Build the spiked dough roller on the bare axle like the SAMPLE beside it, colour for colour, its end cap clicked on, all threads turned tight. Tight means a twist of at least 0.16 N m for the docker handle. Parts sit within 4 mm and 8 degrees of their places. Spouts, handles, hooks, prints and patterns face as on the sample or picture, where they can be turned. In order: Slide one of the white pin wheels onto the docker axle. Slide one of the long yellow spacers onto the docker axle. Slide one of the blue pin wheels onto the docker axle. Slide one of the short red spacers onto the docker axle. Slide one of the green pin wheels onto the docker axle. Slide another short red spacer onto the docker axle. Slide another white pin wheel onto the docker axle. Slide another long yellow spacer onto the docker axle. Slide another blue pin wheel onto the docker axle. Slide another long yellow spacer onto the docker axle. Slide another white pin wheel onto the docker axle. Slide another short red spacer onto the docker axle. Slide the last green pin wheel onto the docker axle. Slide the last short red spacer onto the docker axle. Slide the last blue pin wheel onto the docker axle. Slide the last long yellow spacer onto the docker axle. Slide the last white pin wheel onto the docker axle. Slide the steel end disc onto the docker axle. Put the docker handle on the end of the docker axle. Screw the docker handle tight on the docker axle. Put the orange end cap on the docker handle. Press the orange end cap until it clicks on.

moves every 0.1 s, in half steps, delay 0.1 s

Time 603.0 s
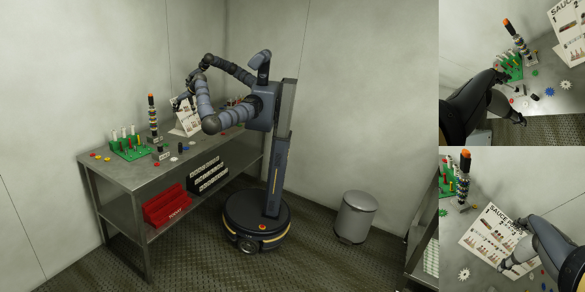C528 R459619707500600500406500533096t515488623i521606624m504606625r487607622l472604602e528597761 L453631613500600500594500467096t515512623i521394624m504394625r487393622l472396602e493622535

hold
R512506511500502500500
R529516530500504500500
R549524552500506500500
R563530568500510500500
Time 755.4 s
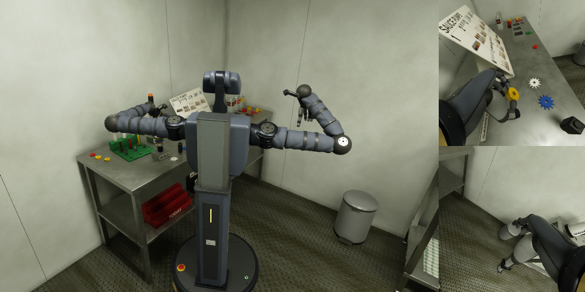C528 R620635587500600500563500578096t515488623i521606624m504606625r487607622l472604602e640632511 L427680648539590484462500408016t516476606i518434607m506455564r490458557l478459552e367632561

L499598479498488493500r500500501e502510486
L498580483499490496500e501508494
L499556487499494498500e502504499
L500528492
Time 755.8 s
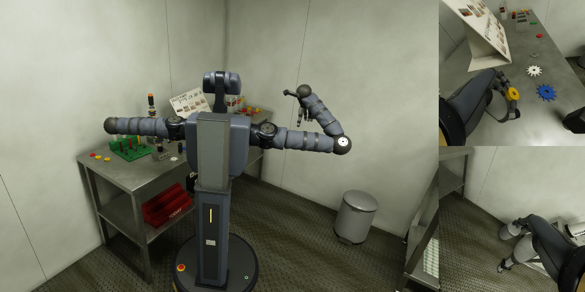C528 R620635587500600500562500578096t515488623i521606624m504606625r487607622l472604602e640632511 L427699644544588486469500405016t516476606i518434607m506455565r490458558l478459552e367634558

L500508498
hold
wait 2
L500506500
L500512500
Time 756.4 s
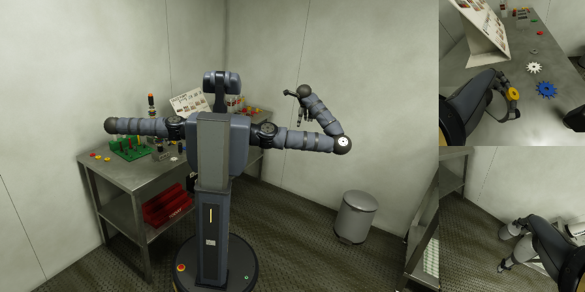C528 R620635587500600500563500578096t515488623i521606624m504606625r487607622l472604602e640632511 L427702643545588485470500405016t516476606i518434607m506455565r490458558l478459552e367634558

L500514500
L500514500
hold
L500502500
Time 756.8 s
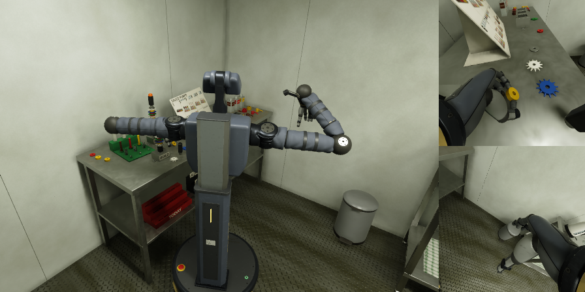C528 R620635587500600500563500578096t515488623i521606624m504606625r487607622l472604602e640632511 L427705643545588485470500405016t516476606i518434607m506455565r490458558l478459552e367634560

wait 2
Li500502499
Lt499500500i500501500
Lt500502500i500499500
Lt500503500i500497500
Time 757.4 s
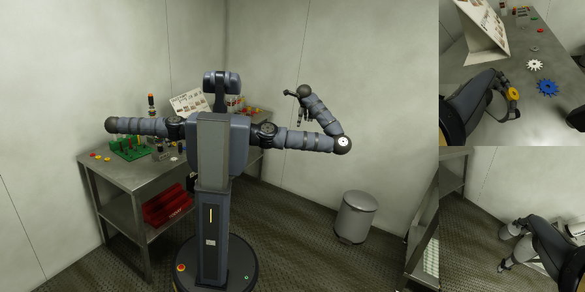C528 R620635587500600500563500578096t515488623i521606624m504606625r487607622l472604602e640632511 L427705643545588485470500405016t516476606i518434607m506455565r490458558l478459552e367634560

Lt500504500i500496500
Lt499508501i499490500m500501502r500500502l500500502
Lt499506501i498491500m500501505l501501504
Lt500504501m500500506r500503504l500501503
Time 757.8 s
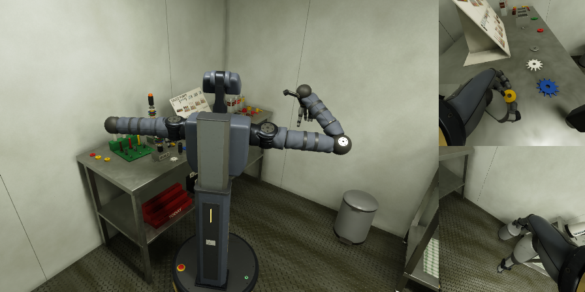C528 R620635587500600500563500578096t515488623i521606624m504606625r487607622l472604602e640632511 L427705643545588485470500405024t515481607i517429608m506456565r490458558l478459553e367634560

Lt501501500i499497500m500500506r500502504l501502503
Lm500500504r500501504l501502503
Lm500500503r500499503l501501503
Lr500500502
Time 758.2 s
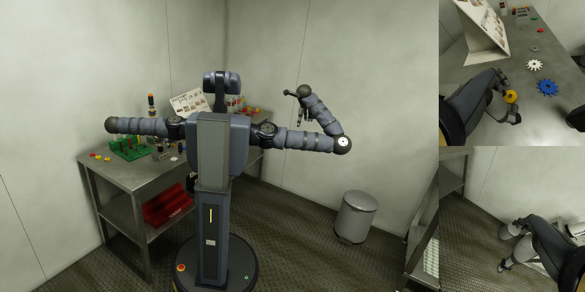C528 R620635587500600500563500578096t515488623i521606624m504606625r487607622l472604602e640632511 L427705643545588485470500405031t516485607i516422608m506456572r490460563l479461557e367634560

Lr500500502l500500501
Ll500500501
hold
L498500500501500502500t500497500
L494502499504500507500t500493499i501506498m500500499r500500499l500500499
L492506498504500509500t500498499i500503500m500500501r500500501l501500500
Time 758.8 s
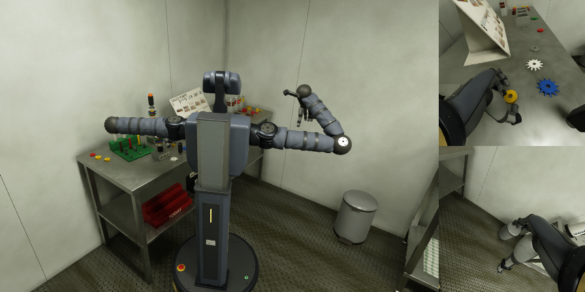C528 R620635587500600500563500578096t515488623i521606624m504606625r487607622l472604602e640632511 L427705643544589486470500405030t516484607i516422608m506456574r490460566l479461560e367634560

L495510497502500507500t501495499i501505499m500501500r500500499
L499510498501500504500t501488497i502511497m500500497r500500498l500499498
L500506500t500499500i500503500m500500499r500500499l500499500
Lt500504501i499497502m500500501r500500501l500500501
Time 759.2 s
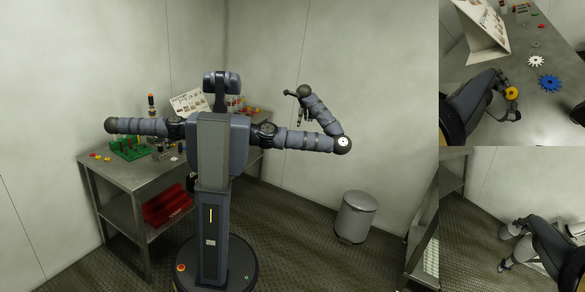C528 R620635587500600500563500578096t515488623i521606624m504606625r487607622l472604602e640632511 L426707643539591488470500405019t517477606i517429606m506457573r490460565l479461559e367634559

Lt500508501i499493502l500500501
Lt500504501i499496501
Lt500501500i500499500
hold
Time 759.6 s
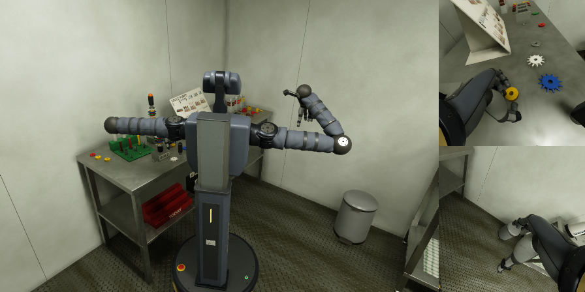C528 R620635587500600500563500578096t515488623i521606624m504606625r487607622l472604602e640632511 L426707643539591488470500405025t516481607i516425608m506457574r490460566l478460559e367634559

hold
Lt501492500i501508500
Lt500496499i500503499
Lt500491498i501509497m500500498r500500498l501500499
Lt500499500i501505500m499500500r500500501l500501500
Lt500499501i500504501r500500501
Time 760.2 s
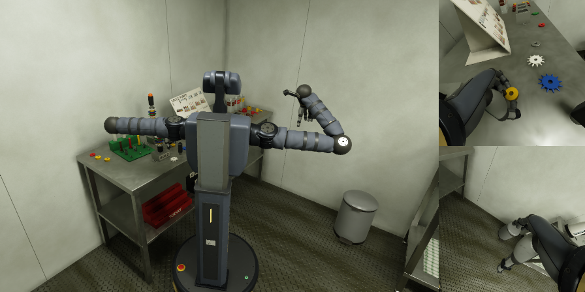C528 R620635587500600500563500578096t515488623i521606624m504606625r487607622l472604602e640632511 L426707643539591488470500405017t517475606i517431607m506457574r490460566l479460559e367634559

Lt501496499i501505499m500500499r500500499
Lt501486494i502513493m501500497r500500497l501499498
Lt502479490i504519488
Lt502480491i504518489m500500497r500500497l501499497
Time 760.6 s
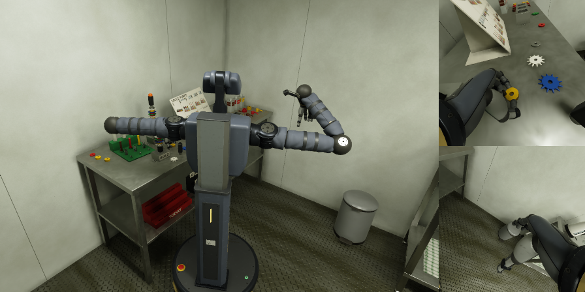C528 R620635587500600500563500578096t515488623i521606624m504606625r487607622l472604602e640632511 L426707643539591488470500405015t517475606i517433607m506457572r490460565l478461559e367634559

Lt502478490i504521489m500500497r500500497
Lt502479491i503520490m500500497l500500498
Lt501480491m500500497r500500497l500500498
Lt501481492i501519490m500500497l500500498
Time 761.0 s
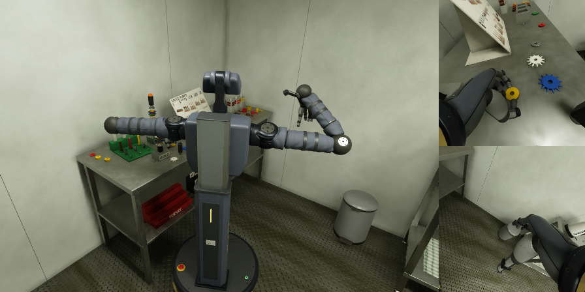C528 R620635587500600500563500578096t515488623i521606624m504606625r487607622l472604602e640632511 L426707643539591488470500405014t518474606i519433608m506457569r490460561l479460556e367634559

L498488500t501482492i503517491m500500497r500499497l500499498
L498466500500502500500t501483493i503516492m500500497r500499497l500499498
L499438498500506500500t501484493l500499498
L496414493500512500500m500499498r500499498l500499498
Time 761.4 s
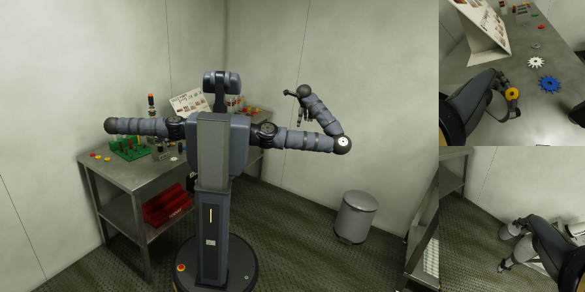C528 R620635587500600500563500578096t515488623i521606624m504606625r487607622l472604602e640632511 L426703643539591488469500405014t518474607i517433608m507457565r490459558l478459553e367634558

L487402484500518500500i503515492
L478402474500524500500i503515493m500499499r499499499
L466410463500526500500t501485494r499498499
L457420452500528500500
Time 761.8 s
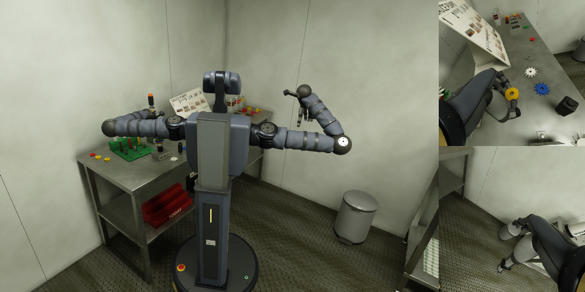C528 R620635587500600500563500578096t515488623i521606624m504606625r487607622l472604602e640632511 L423683639537591483457501410015t518474607i517433608m506456563r490458556l478458551e366635551

L452426445498530500500
L451426442498530500500
L457424444498530500500e502516486
L464418446498528500500
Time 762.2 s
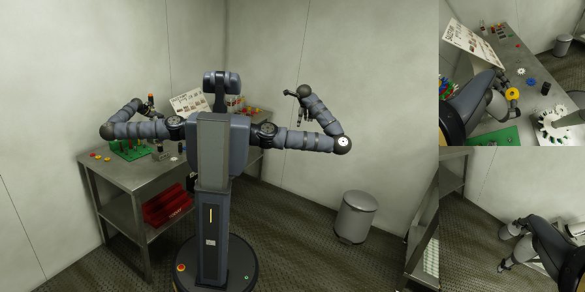C528 R620635587500600500563500578096t515488623i521606624m504606625r487607622l472604602e640632511 L412666627532592476439501421015t518474607i518433608m506455563r490457556l478458551e366637545

L476412448498526500500
L490410450498524500500
L501420457498520500500
L509440463498514500500t501486494i502514493
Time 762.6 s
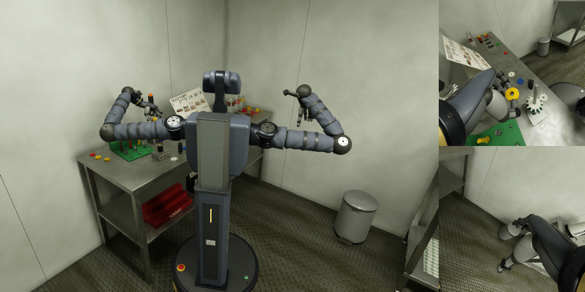C528 R620635587500600500563500578096t515488623i521606624m504606625r487607622l472604602e640632511 L407647615527591470425501434015t518474607i518433608m506455563r490457556l478458551e366638545

L510462476
hold
L502498499500502500500
hold
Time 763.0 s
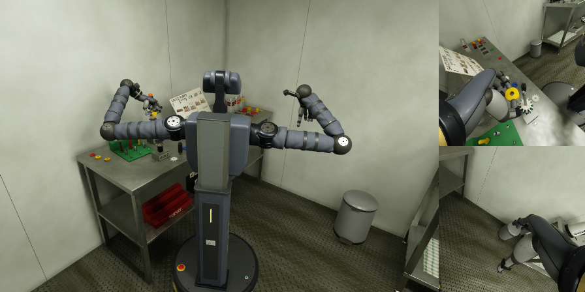C528 R620635587500600500563500578096t515488623i521606624m504606625r487607622l472604602e640632511 L408638609525591468421500439015t518474607i517433608m506455563r490457556l478458551e366637547

hold
hold
L515500483498500500500
L529502468
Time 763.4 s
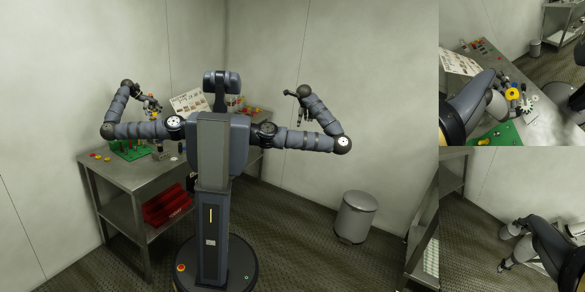C528 R620635587500600500563500578096t515488623i521606624m504606625r487607622l472604602e640632511 L408638609525591468420500439015t518474607i517433608m506455563r490457556l478458551e366637547

L525508473
L514514485
L505520495
L500526500e502512492
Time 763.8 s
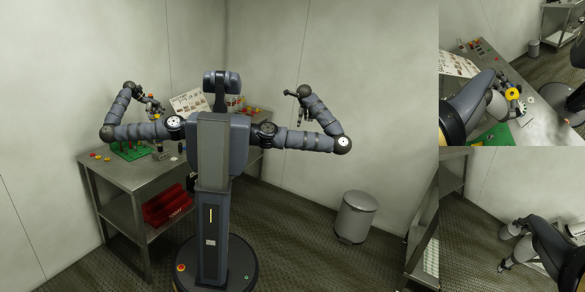C528 R620635587500600500563500578096t515488623i521606624m504606625r487607622l472604602e640632511 L413640604525591467420500439015t518474607i517433608m506455563r490457556l478458551e367639543

L500528500
L500526500
L500516500
hold
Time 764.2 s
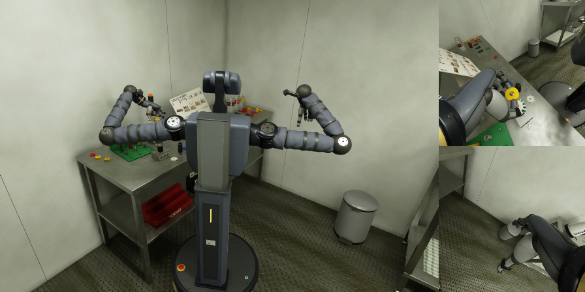C528 R620635587500600500563500578096t515488623i521606624m504606625r487607622l472604602e640632511 L413646604525591467420500439015t518474607i517433608m506455563r490457556l478458551e367641540

hold
hold
L500520500
L500542500
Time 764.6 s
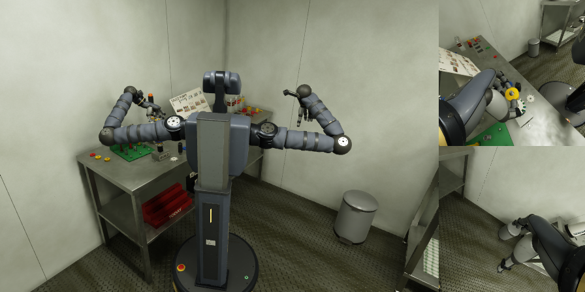C528 R620635587500600500562500578096t515488623i521606624m504606625r487607622l472604602e640632511 L413647604525591467420500439015t518474607i517433608m506455563r490457556l478458551e367641540

L499560498
L500570500
L500568500e505512479
L500556500e505514481
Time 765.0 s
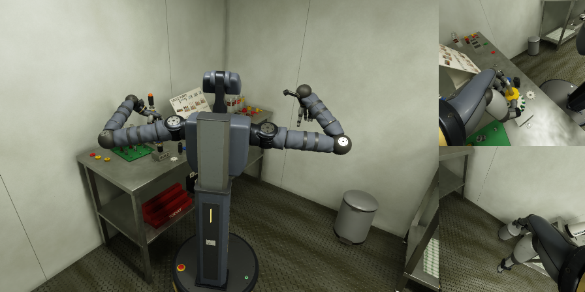C528 R620635587500600500563500578096t515488623i521606624m504606625r487607622l472604602e640632511 L413661604525591467420500439015t518474607i517433608m506455563r490457556l478458551e368643535

L500540500t500486494
L500526500
L500512500
hold
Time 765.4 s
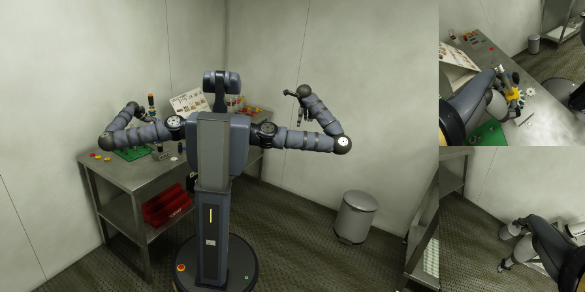C528 R620635587500600500563500578096t515488623i521606624m504606625r487607622l472604602e640632511 L413669604525591467420500439015t517474607i517433608m506455563r490457556l478458551e369644532

hold
Lt500493497i502508497
Lt501500500i500501500
Lt500502500i500499500
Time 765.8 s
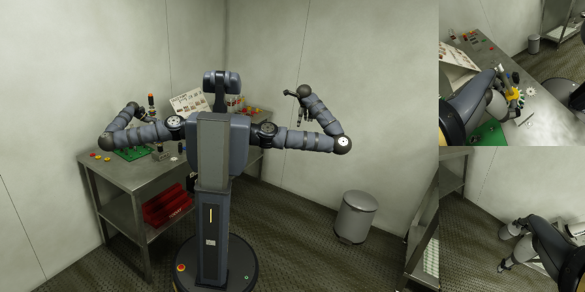C528 R620635587500600500563500578096t515488623i521606624m504606625r487607622l472604602e640632511 L413669604525591467420500439015t517474607i518433608m506455563r490457556l478458551e369644532

Lt499503500i499497500
Lt499505501i499496500
Lt499506501i499494500m500501503r500501502l500501501
Lt499503499m500501506r501504504l501503503
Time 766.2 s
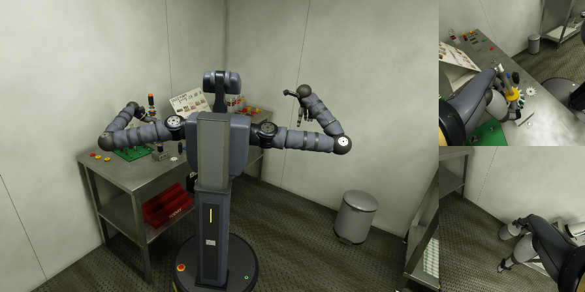C528 R620635587500600500563500578096t515488623i521606624m504606625r487607622l472604602e640632511 L413669604525591467420500439021t517478607i517430608m506455563r490457556l478458551e369644532

Lr500501505l500501504
Lm500500506r500501503l500501503
Lm500500506r500499505l500500502
Ll500500503
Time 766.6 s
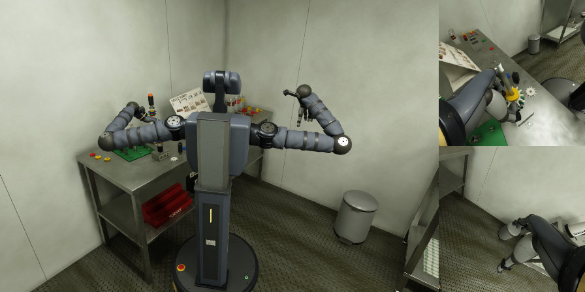C528 R620635587500600500563500578096t515488623i521606624m504606625r487607622l472604602e640632511 L413669604525591467420500439024t516481606i516426608m506456570r490459561l478460555e369644532

hold
Lr500500502l500499503
Ll501500502
Lr500501501
L497492503t500504501i500496500r500501501
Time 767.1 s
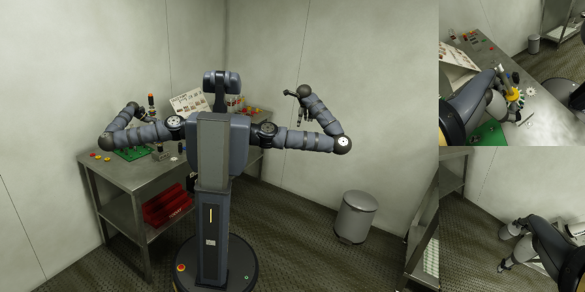C528 R620635587500600500563500578096t515488623i521606624m504606625r487607622l472604602e640632511 L413669604525591467420500439024t516481606i516426608m506456574r490459565l478460559e369644532

L494476509l500501501
L484470521
L469476540i500499499
L466476545500496500500
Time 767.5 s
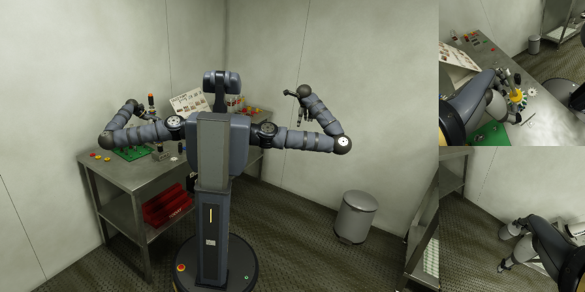C528 R620635587500600500562500578096t515488623i521606624m504606625r487607622l472604602e640632511 L411665606525591467421500439030t516484607i516422608m506456574r490460566l478461560e368643535

L472468536500488500500
L478450530501480502500
L483426527501472502500
L484410529501468502500e497494526
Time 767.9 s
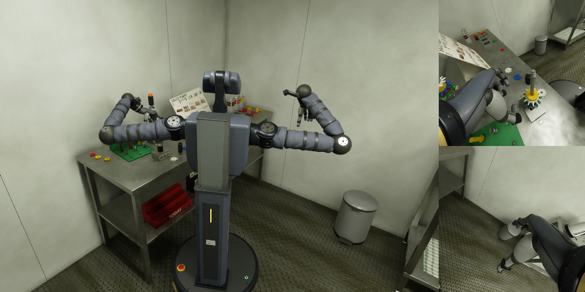C528 R620635587500600500563500578096t515488623i521606624m504606625r487607622l472604602e640632511 L405657615527591470426500433030t516484607i516422607m506456574r490460566l478461560e367640541

L483406533503466503500e497488534
L484406537501464502500e498480541
L483410541501464502500
L482414547501464504500
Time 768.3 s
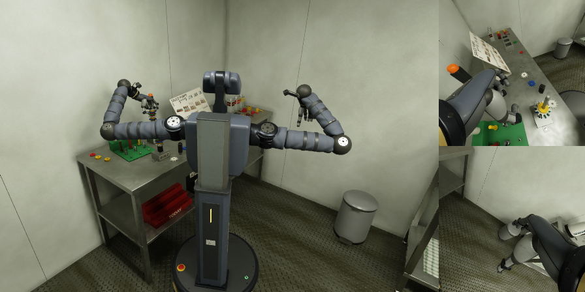C528 R620635587500600500562500578096t515488623i521606624m504606625r487607622l472604602e640632511 L401636623533592479446500416030t516484607i516422607m506456574r490460566l478461560e366637548

L482418555501464504500
L480424563501464502500
L478432571501464502500
L478440577501464504500
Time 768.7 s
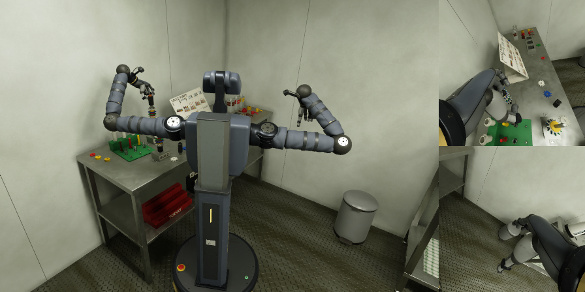C528 R620635587500600500563500578096t515488623i521606624m504606625r487607622l472604602e640632511 L397618635535593490472500404030t516484607i516422607m506456574r490460566l478461560e367629561

L481450584501466504500
L483460591501466504500e525452558
L484468595501464504500
L487476583501468504500
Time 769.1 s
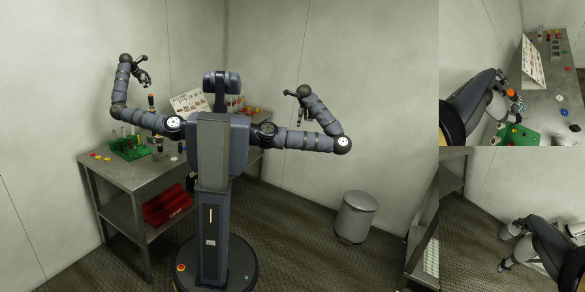C528 R620635587500600500563500578096t515488623i521606624m504606625r487607622l472604602e640632511 L393606654535594499498500400030t516484607i516422607m506456574r490460566l478461560e372619575

L493488566501476504500
L495494542501484502500
L498500518500492502500
hold
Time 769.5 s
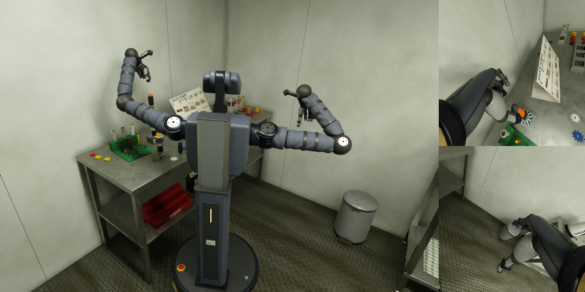C528 R620635587500600500563500578096t515488623i521606624m504606625r487607622l472604602e640632511 L391602669533594506517500401030t516484607i516422607m506456574r490460566l478461560e377612584

hold
L500500500
B500500497
B500500486
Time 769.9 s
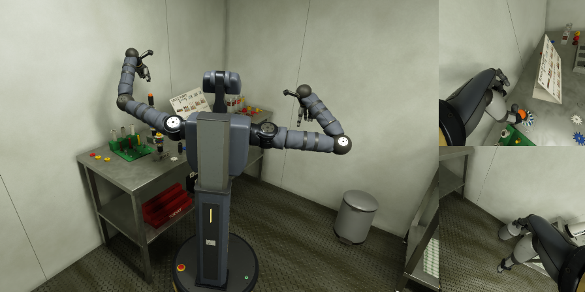C528 R620635587500600500563500578096t515488623i521606624m504606625r487607622l472604602e640632511 L391602669532595505518499402030t516484607i516422607m506456574r490460566l478461560e377612585

B500500471
R502500499 L504498501 B500500457
L506498501 B500500446
R503502497 L506500501 B500500438
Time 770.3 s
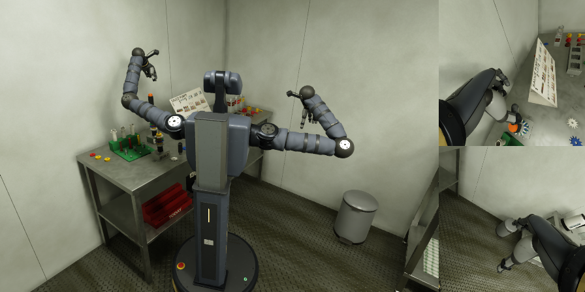C528 R625635577500600500568500573096t515488623i521606624m504606625r487607622l472604602e639632500 L402602678532595503510500401030t516484607i516422607m506456574r490460566l478461560e383612594

B500500432
B500500429
B500500429
B500500433
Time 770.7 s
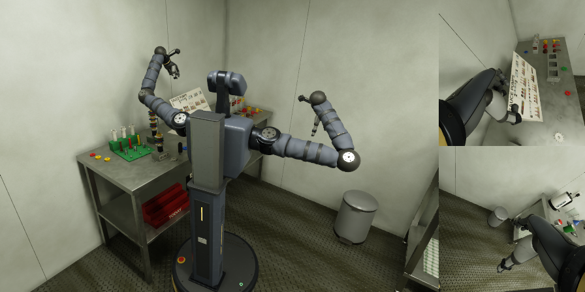C528 R634635550500600500582500557096t515488623i521606624m504606625r487607622l472604602e631632472 L437602695532595496490500401030t516484607i516422607m506456574r490460566l478461560e401612617

B500500440
B500500450
B500500462
R500498502 L496500499 B500500476
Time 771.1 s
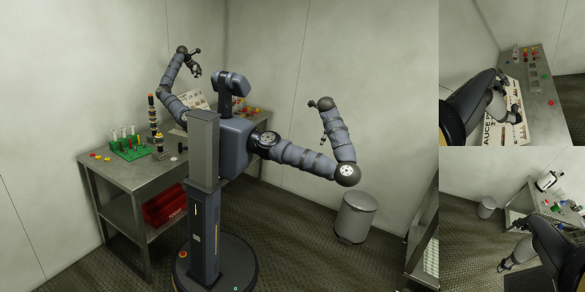C528 R637635525500600500591500541096t515488623i521606624m504606625r487607622l472604602e620632448 L471602704531595490471499404030t516484607i516422607m506456574r490460566l478461560e420612635

B500500490
R499498504 L494500500 B504500498
B511500501
B520500501
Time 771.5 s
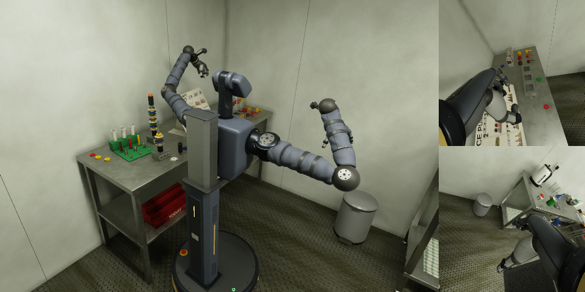C528 R637635519500600500593500537096t515488623i521606624m504606625r487607622l472604602e617632444 L479602705530595489467500406030t516484607i516422607m506456574r490460566l478461560e426612639

B528500501
B536500501
R501502502 B543500501
B549500502
